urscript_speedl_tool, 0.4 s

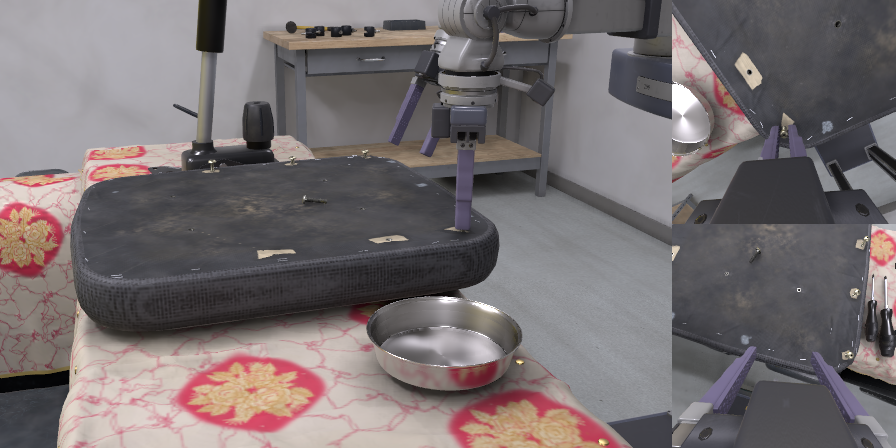R 114 261 1158, -41 88 -22, -47 0 88, 80. L 150 289 874, 0 100 -1, 14 1 99, 12. Camera 378, 0 32 95, 100 1 0

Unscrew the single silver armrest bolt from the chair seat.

speedl(in_tool([0.000, 0.000, 0.000, 0.00, 0.00, 0.00]), a=5) # right
rq_move(0) # right
speedl(in_tool([0.000, 0.000, 0.000, -0.02, 0.00, -2.08]), a=5) # left
rq_move(227) # left
